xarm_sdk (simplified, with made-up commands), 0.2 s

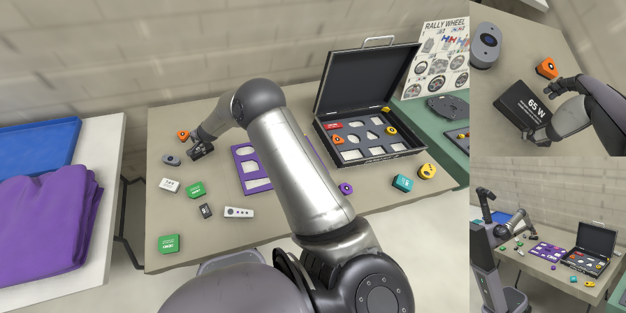R 590 16 49, 0 0 -100, 93 38 0, 62, tips 13 2 105, 20 76 106, 5 77 105, -8 34 55. Base. Head -14 57. Camera 119 -18 663, 52 -13 -84, -25 -97 0
arm.set_servo_cartesian([590.0, 15.9, 49.0, -179.8, -0.1, 112.1])
arm.set_gripper_position(654)
arm.move_thumb(12.8, 1.9, 104.7)
arm.move_index(20.0, 76.4, 105.5)
arm.move_middle(5.3, 76.6, 105.3)
arm.move_ring(-8.2, 34.0, 55.4)
base.move(0.0, 0.0, 0.0)
head.move(-14.3, 57.3)

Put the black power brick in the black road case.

arm.set_servo_cartesian([590.8, 15.5, 30.8, -180.2, 0.2, 112.6])
arm.set_gripper_position(615)
arm.move_thumb(12.8, 5.5, 104.7)
arm.move_index(20.0, 74.5, 105.5)
arm.move_middle(5.3, 74.2, 105.4)
arm.move_ring(-8.2, 34.0, 55.5)
base.move(0.0, -0.1, 0.0)
